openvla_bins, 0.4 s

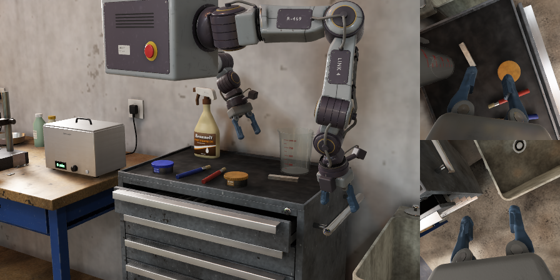R 312 151 1229, 24 86 45, 72 15 -68, 64. L 124 -25 1640, 36 92 -15, -88 28 -38, 45. Base. Camera 603, 0 -98 -22

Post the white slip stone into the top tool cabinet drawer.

128 128 128 128 128 128 227 139 153 141 96 87 104 160 128 128 128
